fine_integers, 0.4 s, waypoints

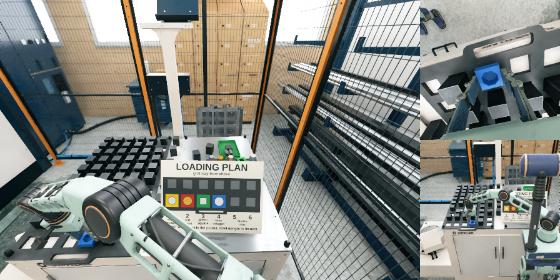R 383 594 32, 14 -1 -99, 3 100 -1, 54. Base. Camera 9 131 708, 84 -4 -54, -5 -100 0
38291,59382,3162,403,30001,-175,5427,0,0,0

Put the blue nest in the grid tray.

38295,59402,2295,406,29995,-166,4459,2,16,1
